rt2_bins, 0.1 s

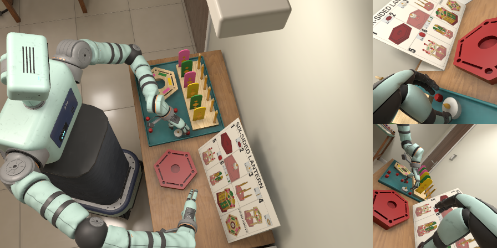R 584 -161 199, -3 32 -95, 7 94 32, 81, tips 13 -10 103, 18 89 104, 3 90 105. L 461 170 63, 0 0 -100, -100 9 0, 45, tips 13 -11 104, 20 -68 105, 5 -68 105. Base. Camera 601 -368 1439, -7 38 -92, 97 23 2

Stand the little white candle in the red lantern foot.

0 128 128 128 128 128 128 0 128 128 128 128 128 128 128 128 128 127 128 123 128 128 128 114 128 128 128 128 128 128 128 128 128 128 128 128
